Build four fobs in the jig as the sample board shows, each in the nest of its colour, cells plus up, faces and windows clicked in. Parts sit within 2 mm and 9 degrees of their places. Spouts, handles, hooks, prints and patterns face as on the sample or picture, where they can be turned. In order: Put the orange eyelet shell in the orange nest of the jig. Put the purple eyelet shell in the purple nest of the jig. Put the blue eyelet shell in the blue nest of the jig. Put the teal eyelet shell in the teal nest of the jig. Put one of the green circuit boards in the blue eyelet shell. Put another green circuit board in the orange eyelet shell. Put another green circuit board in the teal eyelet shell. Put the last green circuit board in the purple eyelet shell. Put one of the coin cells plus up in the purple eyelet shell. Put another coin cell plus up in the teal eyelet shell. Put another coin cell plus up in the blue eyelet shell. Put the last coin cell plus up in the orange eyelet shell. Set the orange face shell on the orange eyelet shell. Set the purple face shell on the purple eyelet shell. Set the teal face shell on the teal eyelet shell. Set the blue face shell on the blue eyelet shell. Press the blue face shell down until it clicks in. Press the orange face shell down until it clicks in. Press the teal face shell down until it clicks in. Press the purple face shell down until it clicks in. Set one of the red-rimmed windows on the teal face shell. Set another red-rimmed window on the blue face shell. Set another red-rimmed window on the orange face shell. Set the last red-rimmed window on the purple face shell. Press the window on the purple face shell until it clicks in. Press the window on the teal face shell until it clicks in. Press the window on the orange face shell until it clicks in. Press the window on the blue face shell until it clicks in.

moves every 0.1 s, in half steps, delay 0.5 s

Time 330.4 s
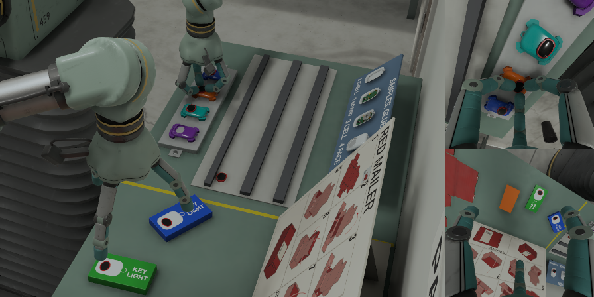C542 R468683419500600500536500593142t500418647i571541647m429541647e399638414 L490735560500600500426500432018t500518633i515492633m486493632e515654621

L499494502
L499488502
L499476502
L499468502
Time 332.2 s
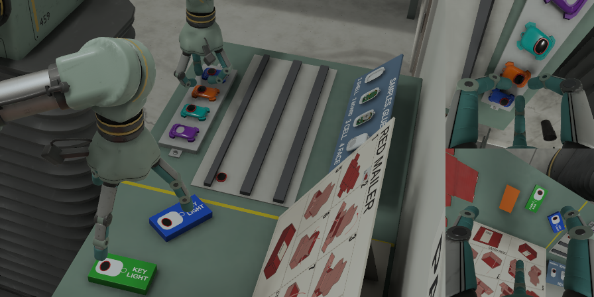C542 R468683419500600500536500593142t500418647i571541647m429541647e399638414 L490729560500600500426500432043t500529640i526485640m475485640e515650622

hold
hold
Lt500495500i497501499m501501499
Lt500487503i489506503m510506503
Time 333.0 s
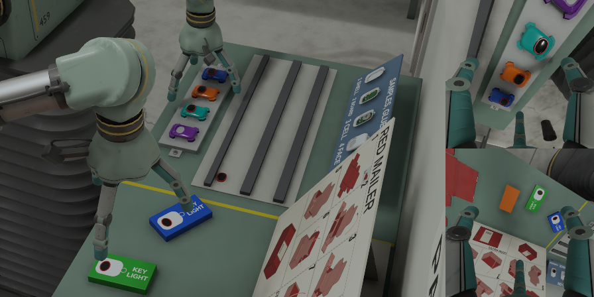C542 R468683419500600500536500593142t500418647i571541647m429541647e399638414 L490729560500600500426500432142t500581647i570460647m430460647e515650622

Lt500486498i479512499m521512499
Lt500491497i482510497m518510497
Lt500490496i488507497m512507497
Lt500490495i492505496m509505496
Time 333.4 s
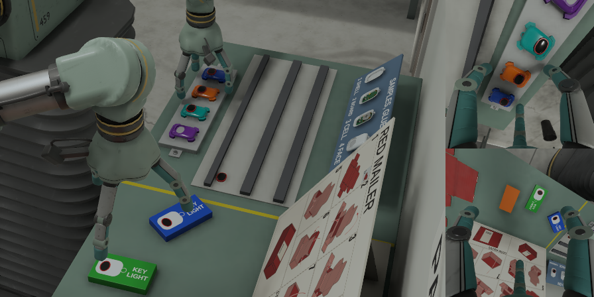C542 R468683419500600500536500593142t500418647i571541647m429541647e399638414 L490729560500600500426500432081t500542654i545474652m455474652e515650622

Lt500493496i494503496m506504496
hold
Li498501499
L500496500500498500500t500495500i496502500m505502500
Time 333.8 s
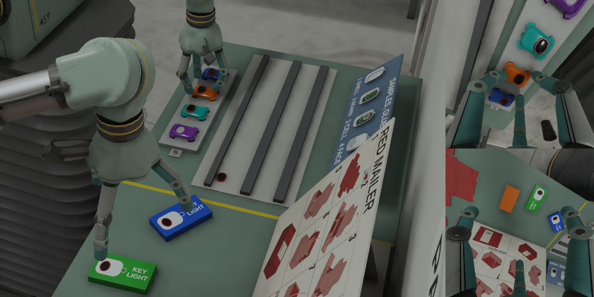C542 R468683419500600500536500593142t500418647i571541647m429541647e399638414 L490729560500600500426500432043t500530650i525485650m474485650e515650622

L501492489500488500500
L504486474500474500500t500495500i496503500m504502500
L509484447498450501500t500496499i495503498m505503498e508500450
L514486423498426501500t500489495i486509493m514508493e510510430
L518490400499408498500t500500501i499501500m501500500e512520409
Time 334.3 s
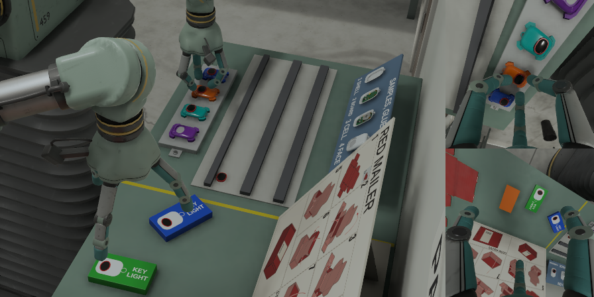C542 R468683419500600500536500593142t500418647i571541647m429541647e399638414 L490729560500600500426500432029t500522647i520488646m480489646e515650622

L519494390500396500500t500503501
L521492385500392500500
L521496385498390501500
L521498385498390499500
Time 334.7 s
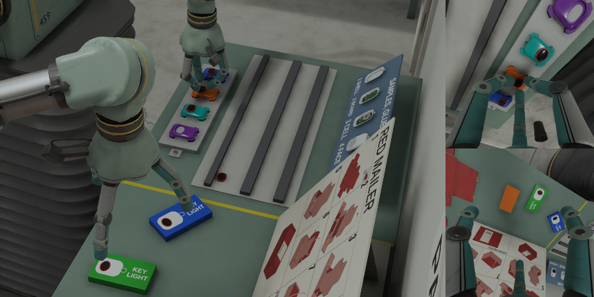C542 R468683419500600500536500593142t500418647i571541647m429541647e399638414 L491728554500600500441500419016t500516646i514492646m486492646e516650615

L521498385499390498500
L521500383499390498500
L521502385499390498500
L521502389498396499500
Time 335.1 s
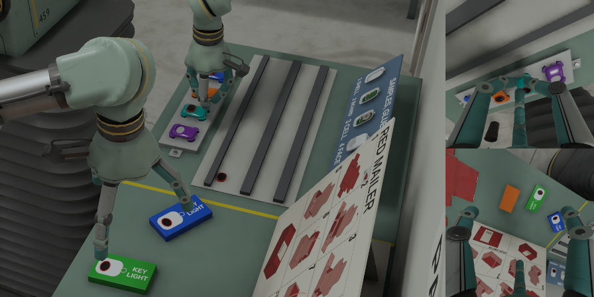C542 R468683419500600500536500593142t500418647i571541647m429541647e399637413 L495727534500600500498500400016t500517646i513492646m486492646e517655598

L518506400498404501500
L514508423498426499500
L509514447499448498500
L504518474499472498500
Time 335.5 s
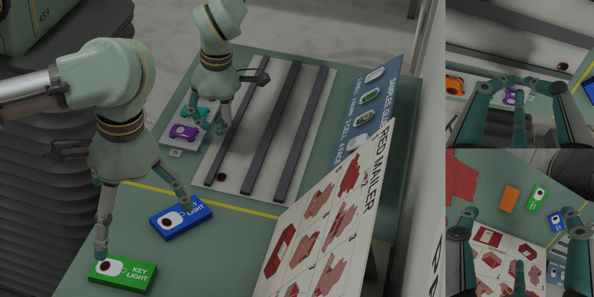C542 R468683419500600500536500593142t500418647i571541647m429541647e399637413 L499727514500600500560500420017t500517646i514492646m486491646e514661580

L501518491
L500514500
hold
hold
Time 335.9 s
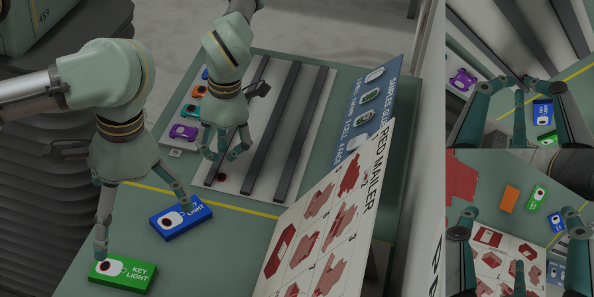C542 R468683419500600500536500593142t500418647i571541647m429541647e399637413 L502728497500600500593500462017t500517646i514492646m486491646e508665566

hold
L497504503
L497512503
L497518503
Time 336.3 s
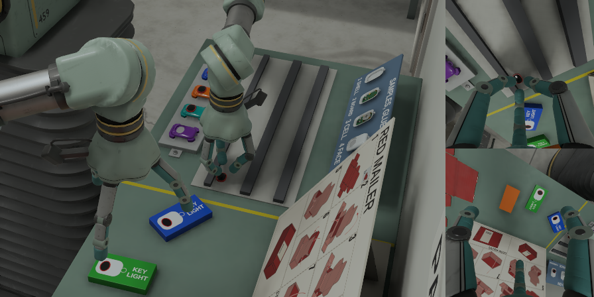C542 R468683419500600500536500593142t500418647i571541647m429541647e399637413 L503732494500600500596500470017t500517646i514492646m486491646e507667565

L499520502
L499516502
L499512502
hold
hold
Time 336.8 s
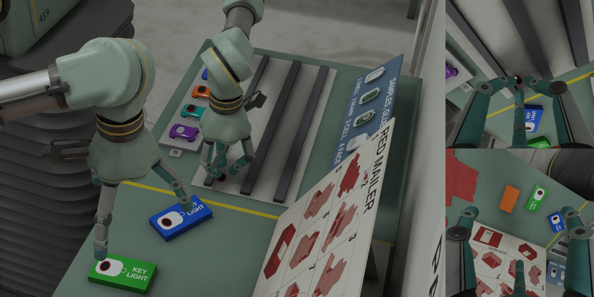C542 R468683419500600500536500593142t500418647i571541647m429541647e399637413 L502733494500600500595500470017t500517646i514492646m486491646e507668565

hold
Lt500497500i497501500m503502500
Lt500496500i497502500
Lt500496500i496502500m504503500
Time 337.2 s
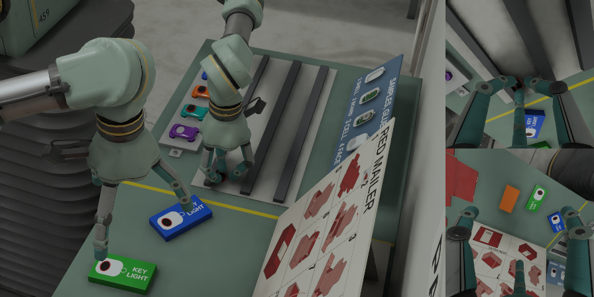C542 R468683419500600500536500593142t500418647i571541647m429541647e399637413 L502736494500600500595500470017t500517646i514492646m486491646e507670565

Lt500496500i496502500m504502500
Lt500496500i498501500m504502500
Lt500496500i501499500m500499500
Lt500496501m500500499
Lt500498499i495502498m505503498
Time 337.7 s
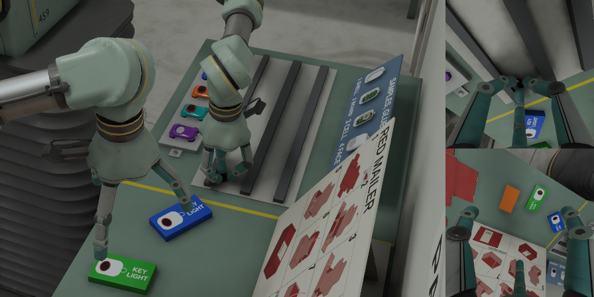C542 R468683419500600500536500593142t500418647i571541647m429541647e399637413 L502736494500600500595500470011t500513646i512494646m488493646e507670565

Lt500497497i492505496m507505496
Lt500497497
L499498502
hold
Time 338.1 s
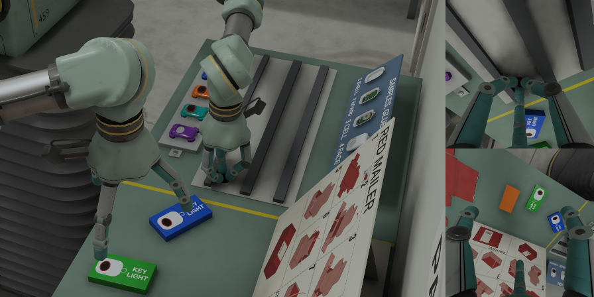C542 R468683419500600500536500593142t500418647i571541647m429541647e399637413 L502736494500600500595500470008t500510647i512493647m489493647e507670565

L499496502
hold
L499494502
L499492502
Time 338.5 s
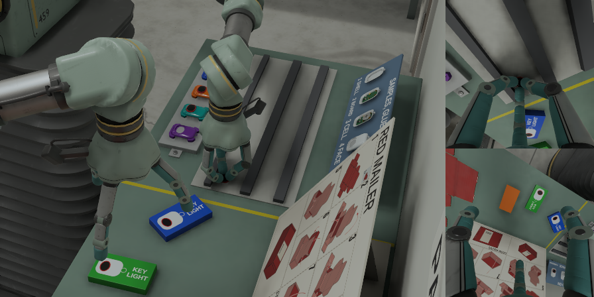C542 R468683419500600500536500593142t500418647i571541647m429541647e399637413 L502736494500600500595500470008t500511646i512495647m489494647e507670565

L499490502
L499486502
L499482502
L499480502
L499480502
hold
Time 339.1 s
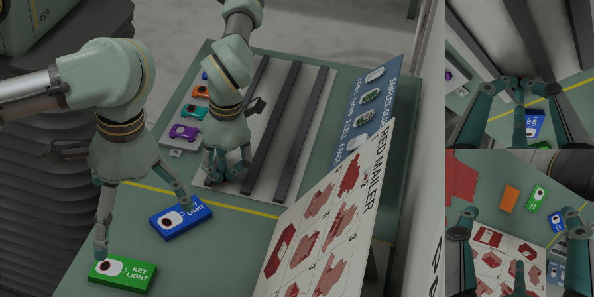C542 R468683419500600500536500593142t500418647i571541647m429541647e399637413 L502736494500600500595500470008t500511646i512495647m489494647e507669565

hold
hold
L499496504
hold
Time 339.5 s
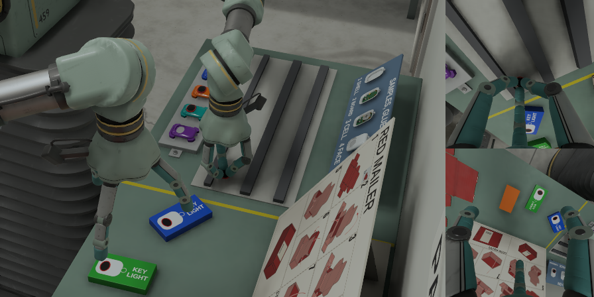C542 R468683419500600500536500593142t500418647i571541647m429541647e399637413 L502733494500600500595500470008t500511646i512495647m489494647e507668565

hold
L499494502
L499490502
L499488502
L497486503
L490482514
L480478529
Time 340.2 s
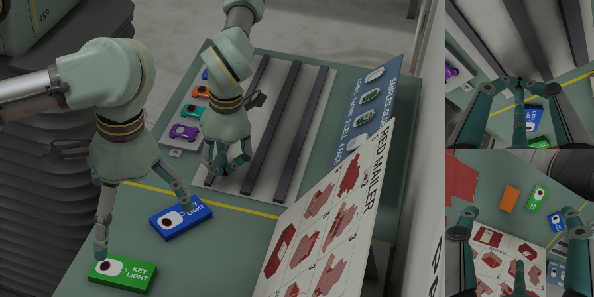C542 R468683419500600500536500593142t500418647i571541647m429541647e399637413 L503732494500600500595500470008t500511646i512495647m489494647e508667565

L462478553
L446482575
L431488594500498500500
L425492602
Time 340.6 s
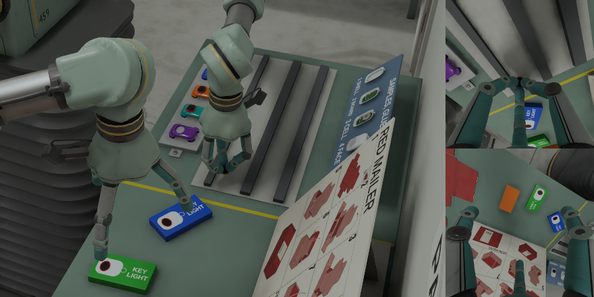C542 R468683419500600500536500593142t500418647i571541647m429541647e399637413 L502730495500600500595500470008t500511646i512495647m489494647e508666565

L425498602
L431502594
L444510576
L460516554
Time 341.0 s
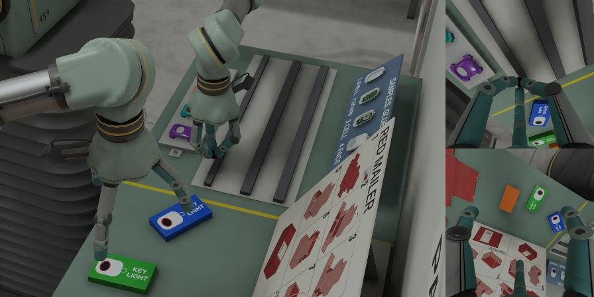C542 R468683419500600500536500593142t500418647i571541647m429541647e399637413 L494727506501600500595499470008t500511646i512495647m489494647e512665574

L478516532
L490514514
L497510505
L499508502
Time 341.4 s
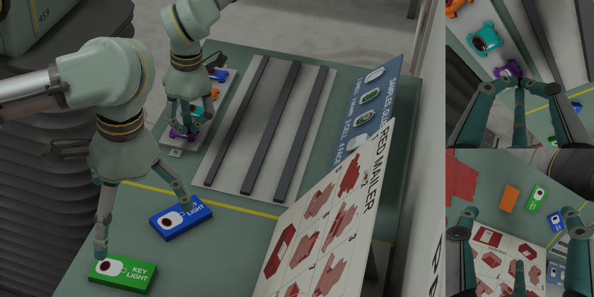C542 R468683419500600500536500593142t500418647i571541647m429541647e399637413 L482728522501600499596499471008t500511646i512495647m489494647e514667585

L499504502
hold
hold
hold
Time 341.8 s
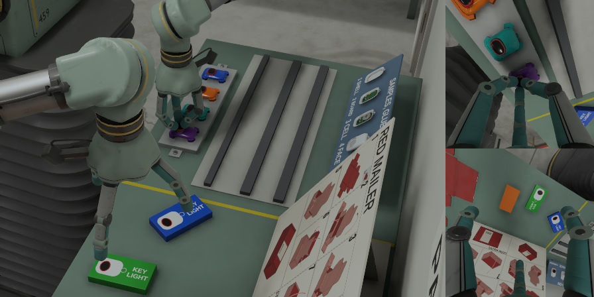C542 R468683419500600500536500593142t500418647i571541647m429541647e399637413 L479731526500600500596500471008t500511646i512495647m489494647e514670587

Lt500497498i493503497m506504497
Lt500500499i497500498m502502498
Lt500504500i501498500m498499500
Lt500505501i502497500m497498500
Lt500505501
Lt500502500
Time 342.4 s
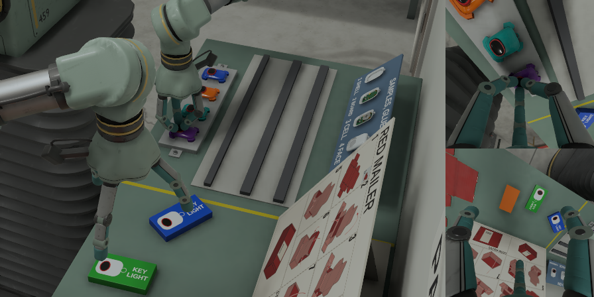C542 R468683419500600500536500593142t500418647i571541647m429541647e399637413 L479731526500600500596500471008t500511646i512495647m489494647e514670587

hold
hold
L499496502
L499494502
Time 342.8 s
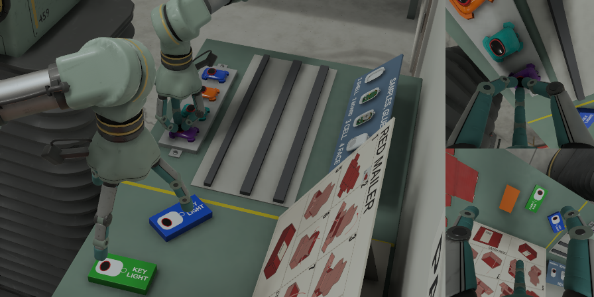C542 R468683419500600500536500593142t500418647i571541647m429541647e399637413 L479731526500600500596500471013t500515647i513493646m488493646e514670587

L499488502
L499480502
L499480502
L499486502
hold
L499496502
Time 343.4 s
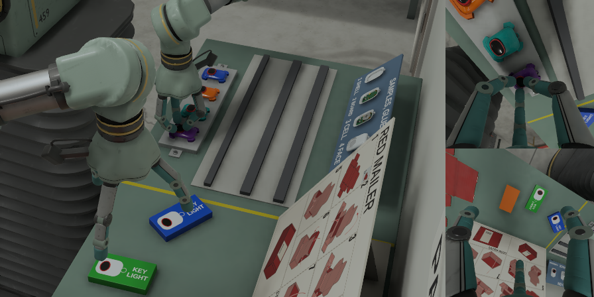C542 R468683419500600500536500593142t500418647i571541647m429541647e399637413 L479731526500600500596500471015t500516646i514492647m486492647e514670587

hold
hold
Lt500496500i496503500m504502500
hold
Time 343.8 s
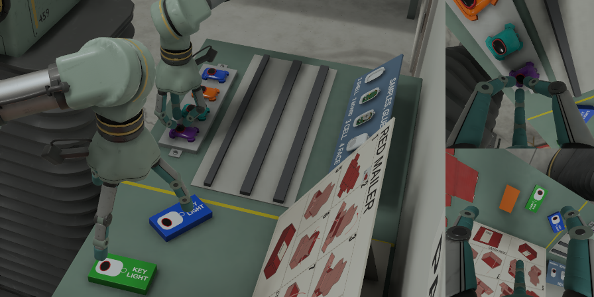C542 R468683419500600500536500593142t500418647i571541647m429541647e399637413 L479728526500600500596500471015t500516646i514492647m486492647e514668586

Lt500496500i495503500m504502500
Lt500496500i495503500m505503500
Lt500496500i495503500m505503500
Lt500496500i495503500m505503500
Lt500496500m504502499
Li498501499m502501499
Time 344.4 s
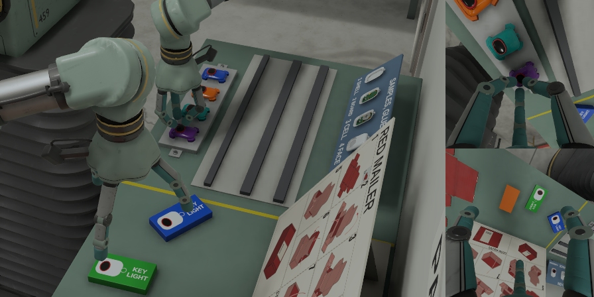C542 R468683419500600500536500593142t500418647i571541647m429541647e399637413 L479728526500600500596500471009t500512646i511494647m489494647e514668586

L499500502t500496498i493504496m507504496
L498506501t500496498i492504496
L500510500
L501512502t500496498
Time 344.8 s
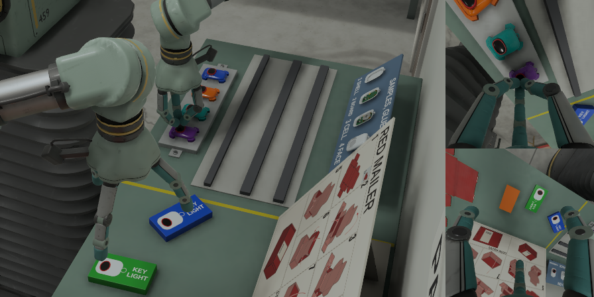C542 R468683419500600500536500593142t500418647i571541647m429541647e399637413 L479728526500600500596500471000t500509647i507496648m493496648e514668586

L501512502
L499516502
L499518502
L499526502
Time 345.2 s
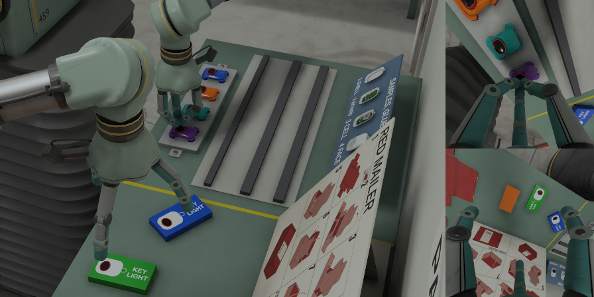C542 R468683419500600500536500593142t500418647i571541647m429541647e399637413 L479729526500600500596500471000t500508647i506497648m493496647e514669586

L501528502m507503497
L501528502t500491495i487507493m513506493
Lt500479487i473514480m527514480
L501528502t500469477i463520463m537520463
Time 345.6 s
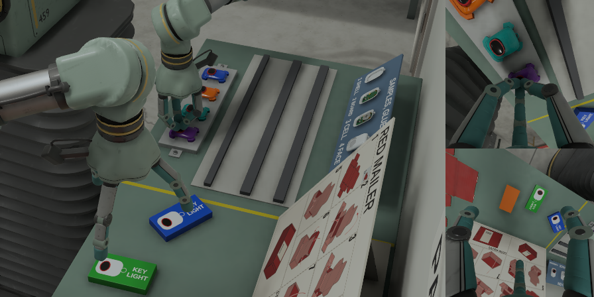C542 R468683419500600500536500593142t500418647i571541647m429541647e399637413 L479731526500600500596500471000t500508647i506497647m493497647e514670587

Lt500469477i462521462m538520462
Lm536520463
L502518499
L502500499
